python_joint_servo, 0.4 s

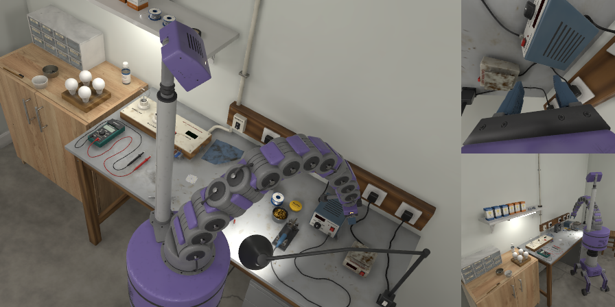R joints 0 15 -4 22 14 7 11, 691 54 162, 43 4 -90, 23 96 16, 60. Torso joints 104. Base. Camera -214 -733 1474, 29 64 -71, 95 -28 13
arm.servo_j([-0.008, 0.269, -0.071, 0.381, 0.240, 0.122, 0.201])
arm.gripper.move(0.060)
torso.move(0.104)
base.move(0.000, 0.000, 0.000)

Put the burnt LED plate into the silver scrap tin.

arm.servo_j([-0.096, 0.300, 0.037, 0.325, 0.004, 0.208, -0.485])
